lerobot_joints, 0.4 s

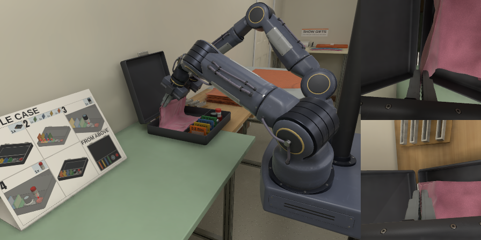R joints -2 44 -11 80 -57 28 130, 672 -332 133, 53 -29 -80, -83 -1 -55, 3. L joints -23 75 31 49 -78 61 -25, 669 -134 138, 55 1 -83, -83 -1 -55, 3. Torso joints 570. Base. Camera 26 827 514, 47 -80 -37, -87 -49 -4
{"right_j1.pos": -1.9, "right_j2.pos": 44.1, "right_j3.pos": -10.9, "right_j4.pos": 80.2, "right_j5.pos": -57.2, "right_j6.pos": 28.5, "right_j7.pos": 130.2, "right_grip.pos": 2, "left_j1.pos": -23.3, "left_j2.pos": 75.0, "left_j3.pos": 30.9, "left_j4.pos": 49.0, "left_j5.pos": -78.4, "left_j6.pos": 61.3, "left_j7.pos": -24.6, "left_grip.pos": 2, "t1.pos": 569.8, "forward.pos": 0.0, "left.pos": 0.0, "turn_left.pos": 0.0}

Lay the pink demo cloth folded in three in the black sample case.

{"right_j1.pos": 1.2, "right_j2.pos": 45.3, "right_j3.pos": -7.4, "right_j4.pos": 81.9, "right_j5.pos": -51.5, "right_j6.pos": 36.8, "right_j7.pos": 121.5, "right_grip.pos": 4, "left_j1.pos": -21.5, "left_j2.pos": 77.0, "left_j3.pos": 33.8, "left_j4.pos": 50.5, "left_j5.pos": -70.7, "left_j6.pos": 66.3, "left_j7.pos": -27.6, "left_grip.pos": 4, "t1.pos": 569.7, "forward.pos": 0.0, "left.pos": 0.1, "turn_left.pos": 0.0}
